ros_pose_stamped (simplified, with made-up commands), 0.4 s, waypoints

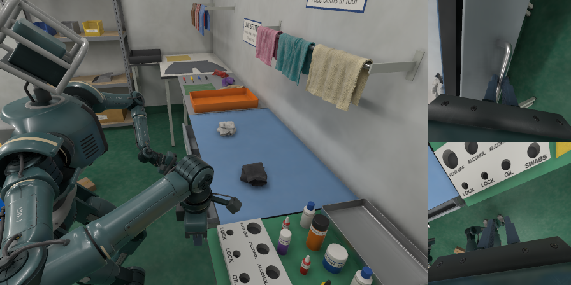R 417 -375 958, 1 8 -100, -18 -98 -8, 22. L 436 224 709, 83 0 -56, -56 0 -83, 12. Base. Camera 369 -776 1472, 18 83 -52, 98 -22 0
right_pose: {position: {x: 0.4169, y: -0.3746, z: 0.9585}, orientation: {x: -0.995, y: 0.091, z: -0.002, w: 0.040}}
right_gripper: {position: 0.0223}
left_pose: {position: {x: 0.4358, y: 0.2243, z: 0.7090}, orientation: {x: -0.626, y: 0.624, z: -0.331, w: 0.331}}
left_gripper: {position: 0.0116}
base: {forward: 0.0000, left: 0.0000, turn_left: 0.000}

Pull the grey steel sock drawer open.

right_pose: {position: {x: 0.4157, y: -0.3748, z: 0.9589}, orientation: {x: -0.995, y: 0.091, z: -0.003, w: 0.040}}
left_pose: {position: {x: 0.3402, y: 0.2250, z: 0.7082}, orientation: {x: -0.628, y: 0.625, z: -0.327, w: 0.327}}
left_gripper: {position: 0.0000}
base: {forward: 0.0001, left: 0.0000, turn_left: 0.000}
